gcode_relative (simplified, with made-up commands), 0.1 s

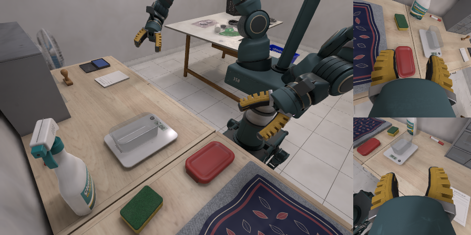R 505 -385 223, 71 51 -48, 64 -75 16, 60. L 564 146 211, 72 -42 -56, -29 -91 30, 61. Camera 929 263 502, -52 -55 -66, -75 66 4

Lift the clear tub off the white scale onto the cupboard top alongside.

T1 G91 G1 X18.5 Y14.2 Z-5.1 A0.5 B2.1 C-3.0 S52.4
T2 G91 G1 X9.9 Y-17.5 Z-3.2 A0.9 B1.0 C0.9 S53.0
